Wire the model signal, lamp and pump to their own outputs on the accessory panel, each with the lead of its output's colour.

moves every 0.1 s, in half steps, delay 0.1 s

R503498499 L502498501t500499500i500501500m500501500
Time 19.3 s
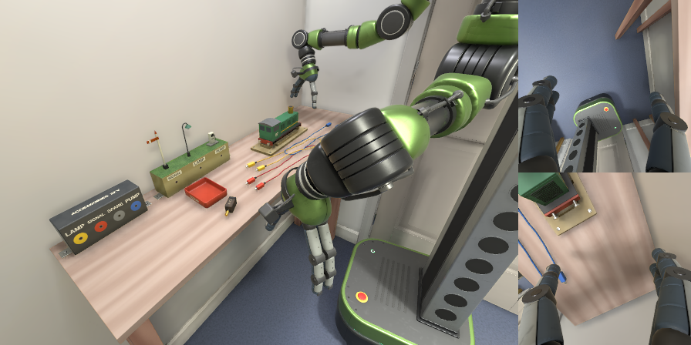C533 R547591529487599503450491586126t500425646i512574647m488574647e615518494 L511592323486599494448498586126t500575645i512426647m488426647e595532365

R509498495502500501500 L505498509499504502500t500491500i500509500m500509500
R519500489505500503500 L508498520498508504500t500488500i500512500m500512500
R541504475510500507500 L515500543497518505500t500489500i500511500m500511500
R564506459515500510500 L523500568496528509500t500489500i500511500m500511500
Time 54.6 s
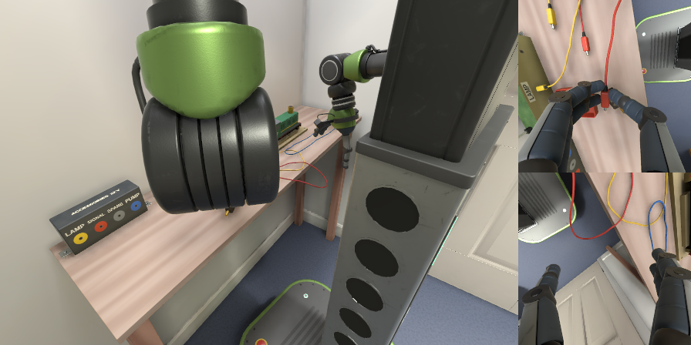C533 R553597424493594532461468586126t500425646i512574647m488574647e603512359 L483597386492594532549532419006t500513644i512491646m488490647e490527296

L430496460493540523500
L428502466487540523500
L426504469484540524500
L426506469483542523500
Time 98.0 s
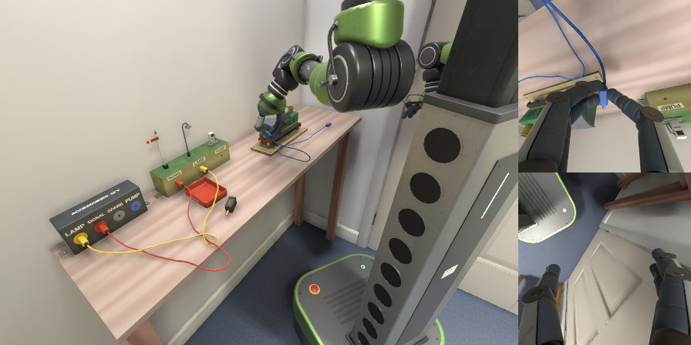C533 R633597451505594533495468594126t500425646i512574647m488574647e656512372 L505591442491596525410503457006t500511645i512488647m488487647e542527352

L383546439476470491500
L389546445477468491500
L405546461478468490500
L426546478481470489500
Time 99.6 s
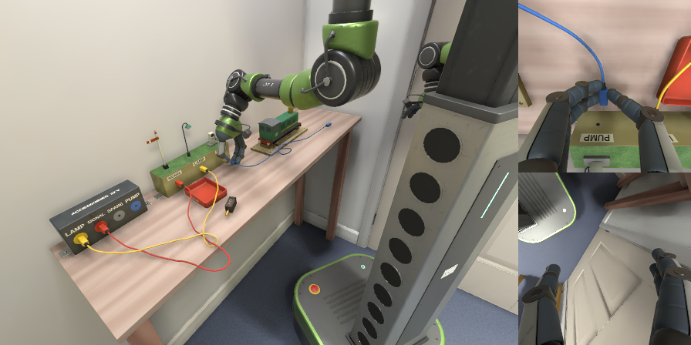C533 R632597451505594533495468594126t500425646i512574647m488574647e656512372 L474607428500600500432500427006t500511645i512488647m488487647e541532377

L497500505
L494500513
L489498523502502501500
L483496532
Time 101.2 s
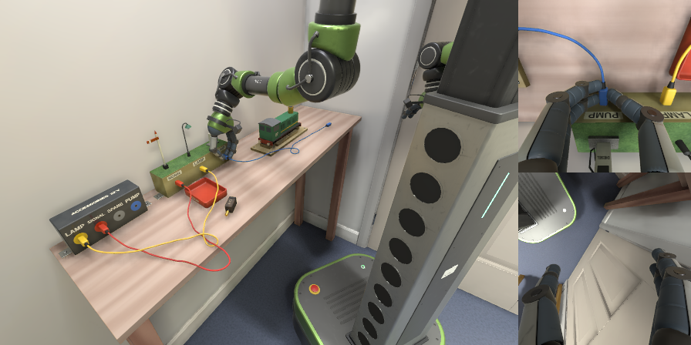C533 R633597451505594533495468594126t500425646i512574647m488574647e656512372 L466606437500600501431501428006t500511645i512488647m488487647e533532385

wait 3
L486500511t500486494i500512495m500513495
L483500512t500485493i500513495
L482500514m500514495
Lm500514494
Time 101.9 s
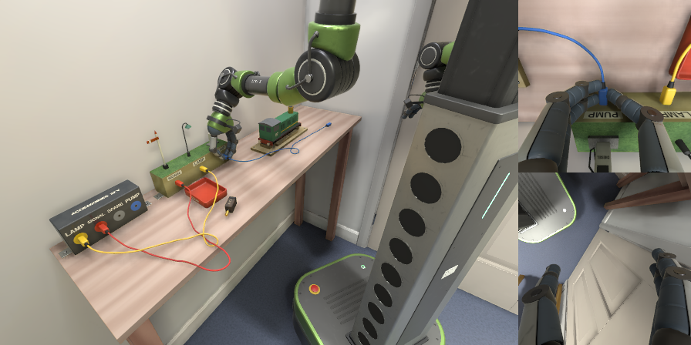C533 R633597450504594533495468594126t500425646i512574647m488574647e656512372 L466606437500600501431501428006t500510644i512488647m488487647e533532386

hold
hold
L492500507t500489494i500510495m500511495
L500500500t500502499i500498499m500499499
L500500500t500517501i500486500m500486500
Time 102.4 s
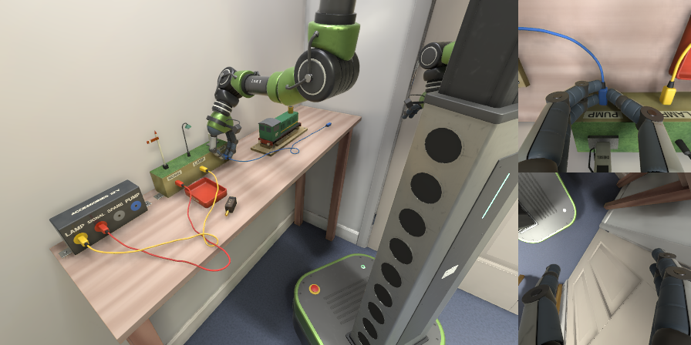C533 R633597450504594533495468594126t500425646i512574647m488574647e656512372 L466606437500600501431501428006t500510644i512488647m488487647e533532386

L500498500501500503500t500521501i500485500m500485500
L504492497501504503500t500522501i500481500m500482500
L510482494504510506500t500512500i500488500m500489500
L525466494508518511500t500505500m500494500
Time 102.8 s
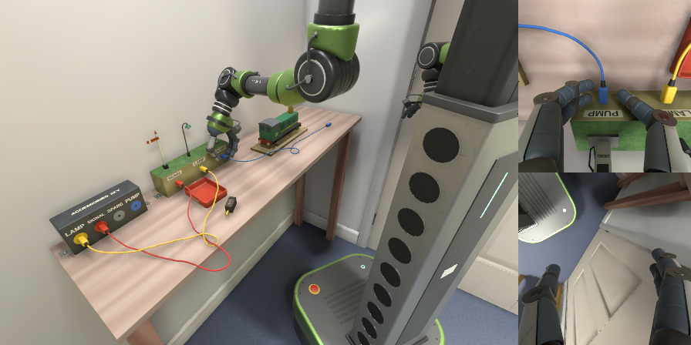C533 R632597451505594532495468595126t500425646i512574647m488574647e656512372 L466606437499600502430500428039t500530645i512474646m488473647e534532385

L543454498511526514500i500498500
L568446510515532514500
L592446522518534513500
L613448532519536511500
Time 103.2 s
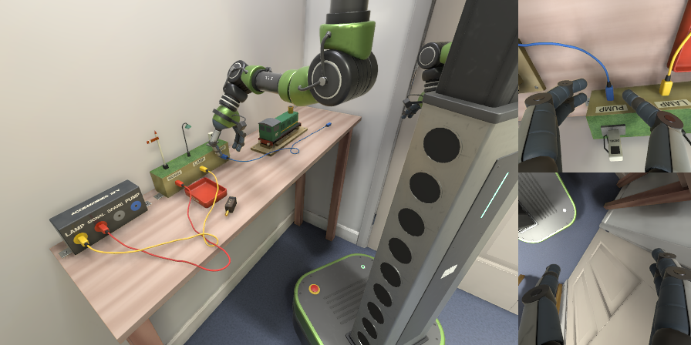C533 R632597451505594533495468594126t500425646i512574647m488574647e656512372 L471600437493599507422499437050t500534645i512467646m488467647e541532376

L627448541519536511500
L634450544519536511500
L635452547517536510500
L632460554515538510500
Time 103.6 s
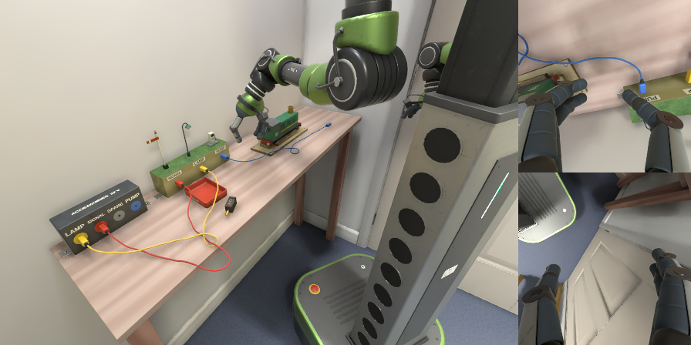C533 R633597451505594533495468594126t500425646i512574647m488574647e656512372 L490591443488597519411498454050t500534645i512467646m488467647e544529361

L629470564512540508500
L625480577506544505500
L622488587503548504500
L620494593499550502500
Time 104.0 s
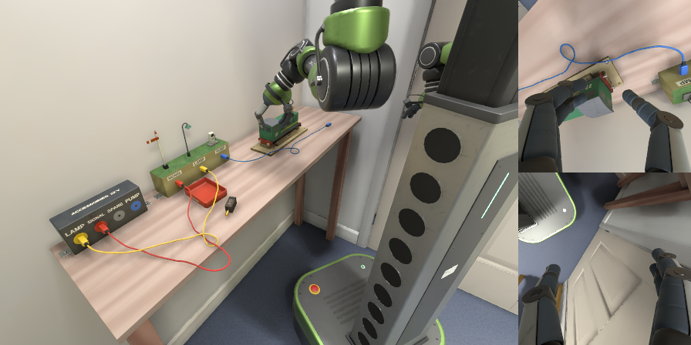C533 R633597451505594533495468594126t500425646i512574647m488574647e656512372 L511586453488595528404496474050t500534645i512467646m488467647e536528356

L620496597498550504500
L619498599498550504500
L617502598498552504500
L613512598496552503500
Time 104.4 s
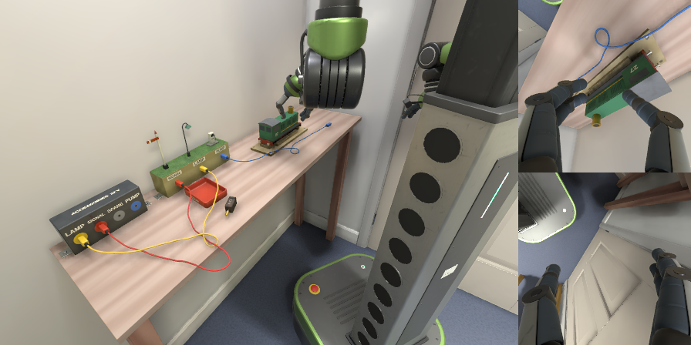C533 R632597451505594533495468594126t500425646i512574647m488574647e656512372 L530585468493595530400493501050t500534645i512467646m488467647e531531367

L606524599496552505500
L600538601493550505500
L595548603490550506500
L594554605490550506500
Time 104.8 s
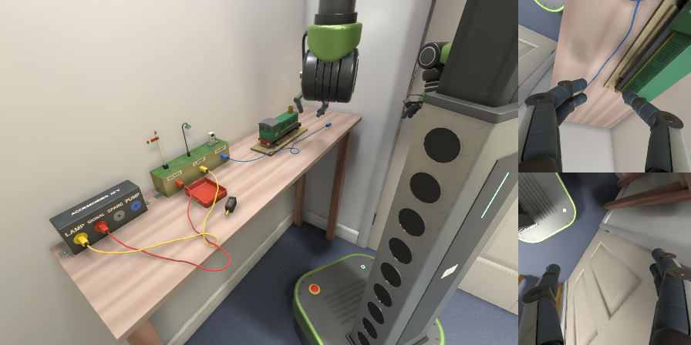C533 R633597451505594533495468594126t500425646i512574647m488574647e656512372 L547588484499596529405490529050t500534645i512467646m488467647e535532382

L592556604488550506500
L588554600491548505500
L580550592492546503500
L565540573495538502500
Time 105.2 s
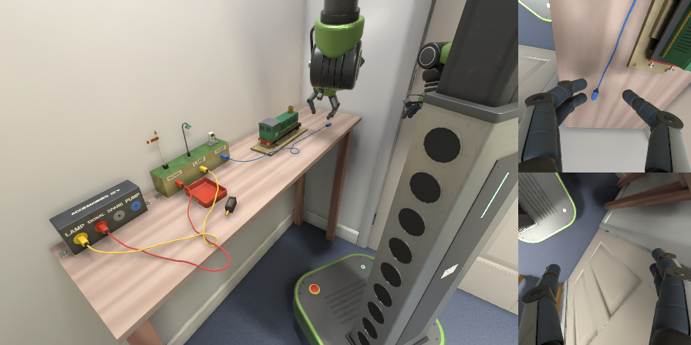C533 R633597451505594533495468595126t500425646i512574647m488574647e656512372 L562597500502597522417490555050t500534645i512467646m488467647e543530400

L547530554495528502500
L527516531
hold
hold
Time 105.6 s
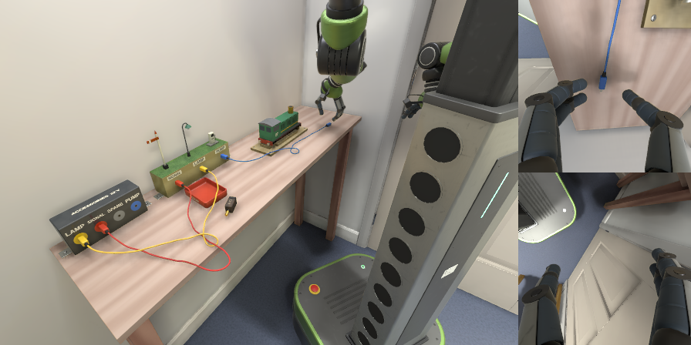C533 R633597451505594532495468595126t500425646i512574647m488574647e656512372 L572603511504598518428491569050t500534645i512467646m488467647e548527413

L499500497
hold
hold
hold
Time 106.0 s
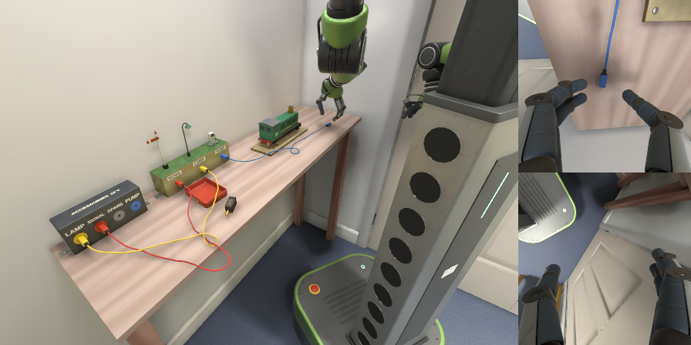C533 R633597451505594532495468595126t500425646i512574647m488574647e656512372 L572603511505598518429491569050t500534645i512467646m488467647e549526413

hold
hold
hold
L497498496
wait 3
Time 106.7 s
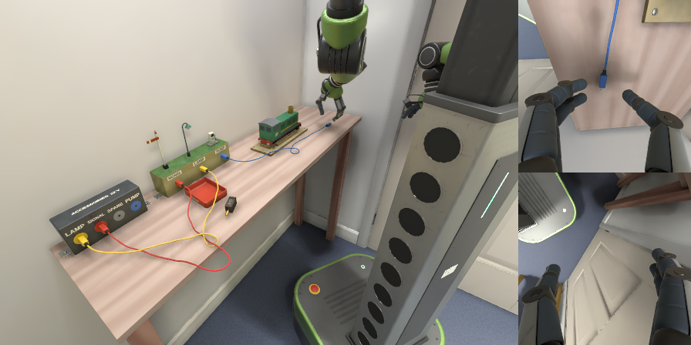C533 R633597451505594532495468595126t500425646i512574647m488574647e656512372 L572603511505598518428491569050t500534645i512467646m488467647e548527413

hold
L498510499496502500500t500496500i500505500m500505500
L498520499488502501500
L497534501481502502500t500496500m500505500
L497540501479500503500t500496500i500505500m500505500
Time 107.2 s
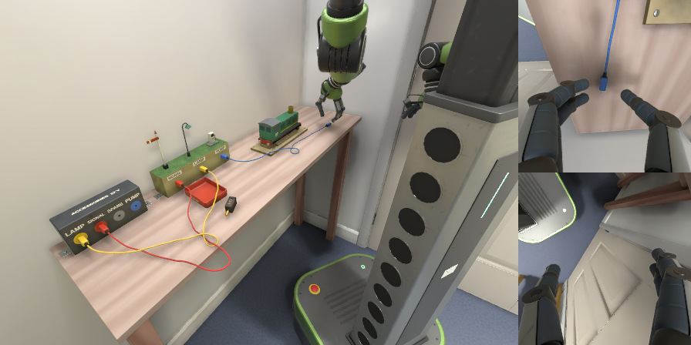C533 R633597451505594533495468595126t500425646i512574647m488574647e656512372 L572605511505599514429493570044t500531645i512471646m488471647e549526414

L497540501481500502500t500496500i500505500m500505500
L497536501486500502500t500496500m500505500
L498526499t500496500i500504500m500505500
L499518497495500502500t500496500i500504500m500505500
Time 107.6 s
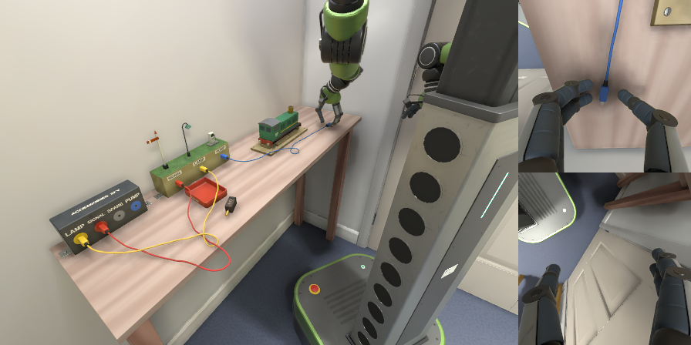C533 R633597451505594532495468595126t500425646i512574647m488574647e656512372 L571612511503600504429499571034t500527645i512476646m488476647e552522422

Lt500496500i500504500m500505500
L499504497t500496500i500504500m500505500
Lt500496500i500504500m500505500
Lt500496500i500504500m500505500
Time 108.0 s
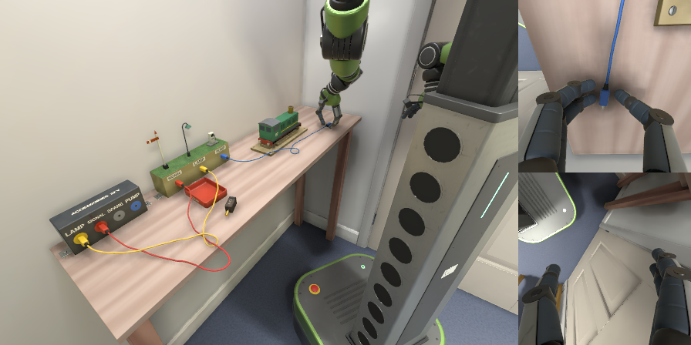C533 R633597451505594532495468595126t500425646i512574647m488574647e656512372 L571614511503600503429500571024t500522645i512479646m488482647e553521425

Lt500496500i500504500m500505500
Lt500496500i500504500m500505500
Lt500496500i500504500m500505500
Lt500496500i500504500m500505500
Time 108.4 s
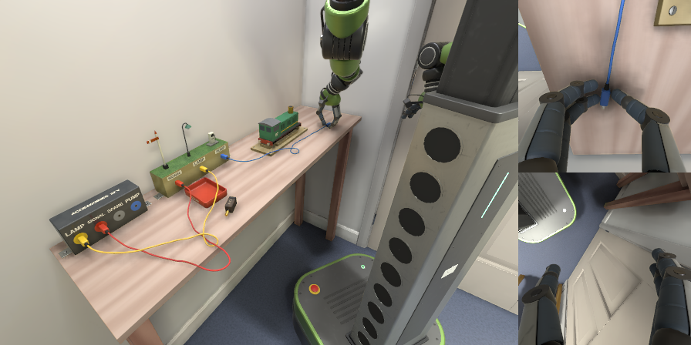C533 R633597451505594532495468595126t500425646i512574647m488574647e656512372 L571614511503600503429500571017t500518645i512482646m488487647e553521425

Lt500496501i500504501m500505500
Lt500501500i500504500m500500499
Li500505500m500500499
Li500505500
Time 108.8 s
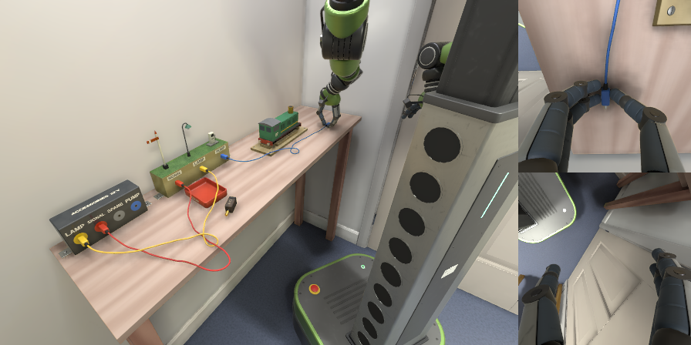C533 R633597451505594532495468595126t500425646i512574647m488574647e656512372 L571613511502600503429500571011t500516646i512487647m488489647e553521425

Li500505500
Li500505500
Li500505500
Li500505500
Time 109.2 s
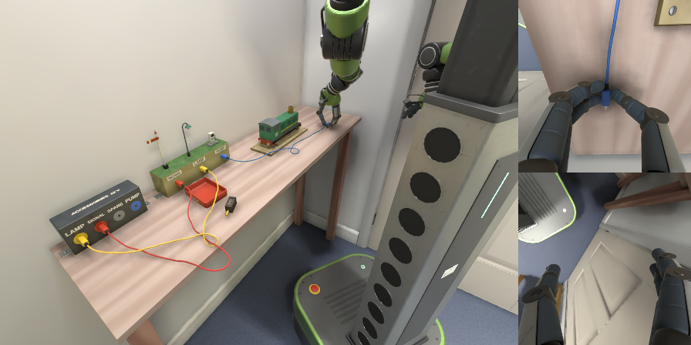C533 R633597451505594533495468595126t500425646i512574647m488574647e656512372 L571613511502600503429500571010t500518645i512491646m488489646e553521425

Lt500496499i500502499m500502499
Lt500491497i500504498m500506498
Lt500487495i500507496m500509496
Li500508496
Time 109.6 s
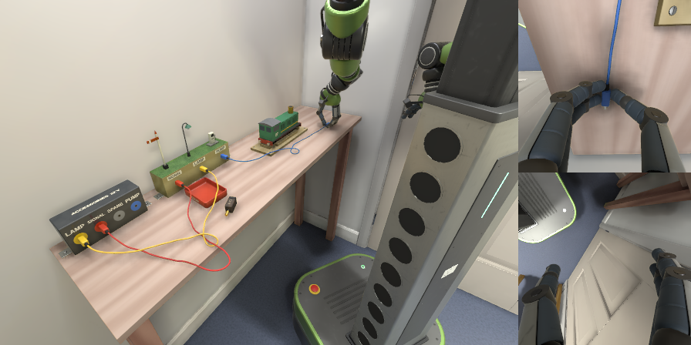C533 R633597451505594532495468595126t500425646i512574647m488574647e656512372 L571614511502600503429500571007t500516645i512493646m488490646e553521425

Li500509496m500509496
Lm500509497
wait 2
L498492499504498497500
L497482496506494496500
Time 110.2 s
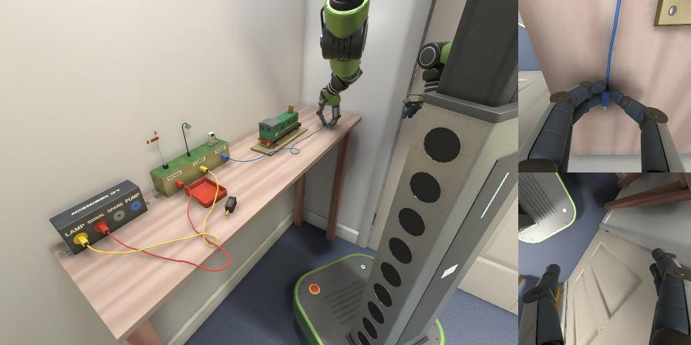C533 R633597451505594532495468595126t500425646i512574647m488574647e656512372 L571614511502600503429500571006t500515644i512493646m488490646e553521425

L495466493513486495500
L489452486516478494500
L476446466518472495500
L460444445516470494500
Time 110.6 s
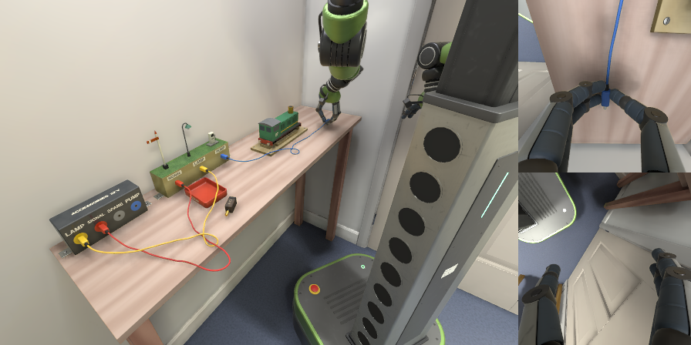C533 R633597451505594532495468595126t500425646i512574647m488574647e656512372 L570608510505599509424497565006t500515644i512493646m488490646e550524420

L440450422514468498500
L426454405512466499500
L416458393509464500500
L411458389507464499500
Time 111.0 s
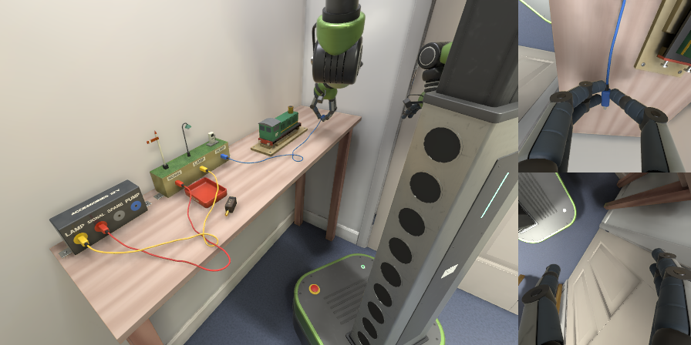C533 R633597451505594532495468595126t500425646i512574647m488574647e656512372 L561600499504598518413494550006t500515644i512493646m488490646e544530404

L410460386507464499500
L412460387507464499500
L412462387510464498500
L411462389508464497500
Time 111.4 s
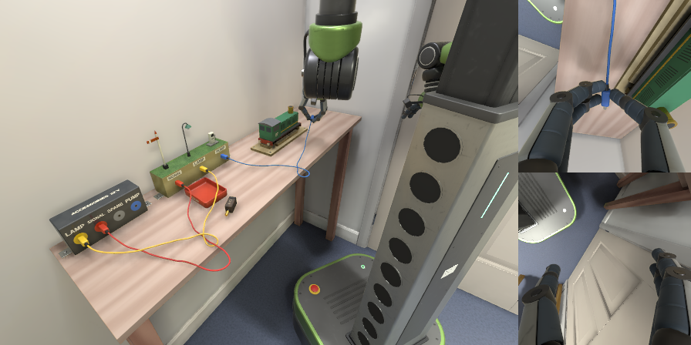C533 R633597451505594532495468595126t500425646i512574647m488574647e656512372 L548595483501597522406493533006t500515644i512493646m488490646e536532384

L408466392505462498500
L403470396501462498500
L399478401496460500500
L395484403490458502500
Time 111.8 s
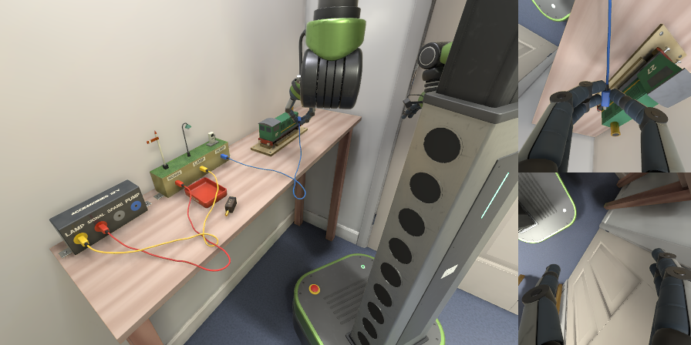C533 R633597451505594533495468594126t500425646i512574647m488574647e656512372 L532588464497597526401494511006t500515644i512493646m488490646e531531366

L392488406488456503500
L391490408488454503500
L390492410488454503500
L388492409487454505500
